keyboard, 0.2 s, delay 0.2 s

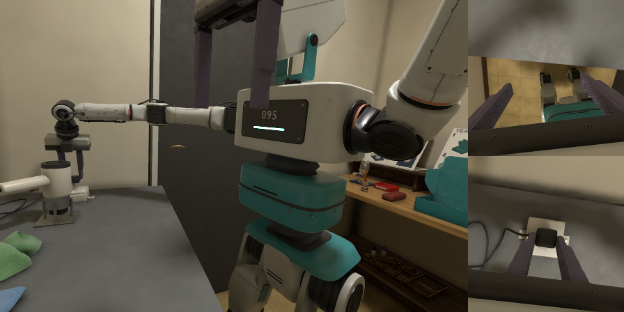R -607 254 846, -13 95 28, 90 0 43, 39. L -14 -29 341, 0 100 0, -63 0 78, 128. Base. Camera 351, 1 16 99, 100 -7 0

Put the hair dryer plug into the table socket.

R> d1 f2 s1 i1 x10
